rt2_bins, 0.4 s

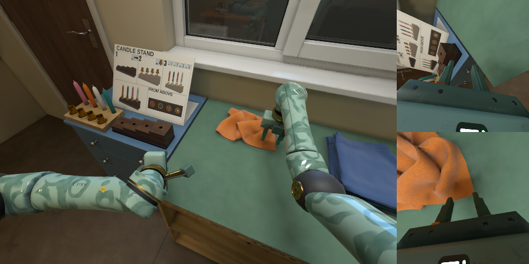R 621 -288 813, 4 -2 -100, -39 -92 1, 46. L 472 106 875, 78 0 -63, -63 -1 -78, 40. Base. Head 0 46. Camera 168 0 1321, 70 0 -72, 0 -100 0

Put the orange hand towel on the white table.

0 128 128 125 128 128 130 149 128 128 128 128 128 128 162 128 128 128 128 128
